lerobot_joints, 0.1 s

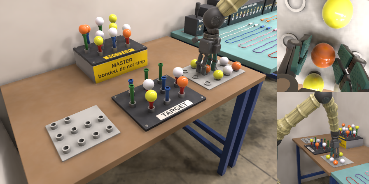R joints 152 43 2 122 -63 -44 50, 588 -412 27, 0 0 -100, -29 -96 0, 54. Torso joints 508. Camera 257 476 514, 54 -63 -56, -78 -63 -4
{"j1.pos": 152.3, "j2.pos": 43.0, "j3.pos": 2.2, "j4.pos": 121.8, "j5.pos": -63.1, "j6.pos": -44.0, "j7.pos": 50.4, "grip.pos": 48, "t1.pos": 508.1}

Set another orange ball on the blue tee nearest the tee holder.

{"j1.pos": 152.3, "j2.pos": 43.0, "j3.pos": 2.2, "j4.pos": 121.8, "j5.pos": -63.1, "j6.pos": -44.0, "j7.pos": 50.3, "grip.pos": 28, "t1.pos": 508.1}
